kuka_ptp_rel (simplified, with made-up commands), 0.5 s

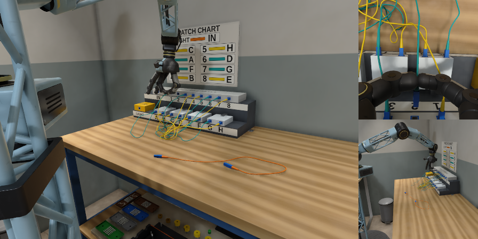R joints 56 64 43 68 -36 68 -53, 749 -437 160, -5 12 -99, 77 63 4, 0, tips 0 -12 158, 30 103 172, 0 7 161, -30 104 172. Torso joints 596. Base. Camera -366 -271 347, 94 -19 -28, -21 -98 -4

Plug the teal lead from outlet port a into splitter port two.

PTP_REL {A1 -1.22, A2 1.94, A3 -0.56, A4 -3.98, A5 0.00, A6 1.65, A7 -1.41}
SET_thumb({thumb_x 0.0, thumb_y 3.1, thumb_z -1.9})
SET_index({index_x 0.0, index_y -3.9, index_z 2.6})
SET_middle({middle_x 0.0, middle_y -3.1, middle_z -2.8})
SET_ring({ring_x 0.0, ring_y -3.6, ring_z 1.5})
